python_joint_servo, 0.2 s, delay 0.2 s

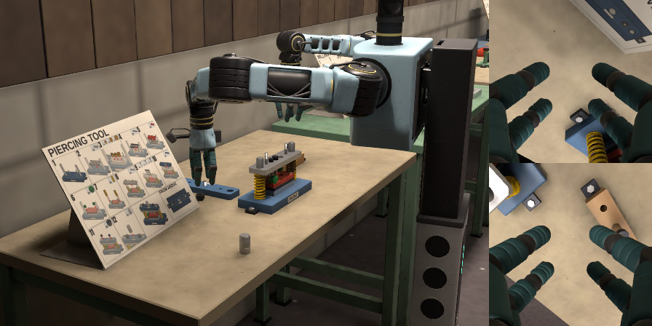R joints 84 71 -77 126 -87 96 -79, 389 -254 200, 1 1 -100, 69 -73 0, 31, tips 19 -24 131, 19 23 131, -19 23 131, -19 -24 131. L joints 102 39 -113 99 -83 74 2, 483 161 120, 0 0 -100, 58 -82 -1, 34, tips 18 25 131, 19 -25 131, -19 -25 131, -19 25 131. Torso joints 740. Base. Camera -236 1608 665, 37 -88 -30, -92 -38 -1
right.servo_j([1.467, 1.236, -1.342, 2.191, -1.526, 1.680, -1.375])
right.gripper.move(0.031)
right.move_thumb(0.019, -0.024, 0.131)
right.move_index(0.019, 0.023, 0.131)
right.move_middle(-0.019, 0.023, 0.131)
right.move_ring(-0.019, -0.024, 0.131)
left.servo_j([1.775, 0.686, -1.966, 1.723, -1.450, 1.291, 0.035])
left.gripper.move(0.034)
left.move_thumb(0.018, 0.025, 0.131)
left.move_index(0.019, -0.025, 0.131)
left.move_middle(-0.019, -0.025, 0.131)
left.move_ring(-0.019, 0.025, 0.131)
torso.move(0.740)
base.move(0.000, 0.000, 0.000)

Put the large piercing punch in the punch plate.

right.servo_j([1.346, 1.419, -1.386, 2.021, -1.620, 1.551, -1.591])
right.move_thumb(0.019, -0.025, 0.131)
right.move_ring(-0.019, -0.023, 0.132)
left.servo_j([1.774, 0.685, -1.966, 1.721, -1.450, 1.291, 0.034])
left.move_middle(-0.019, -0.026, 0.131)
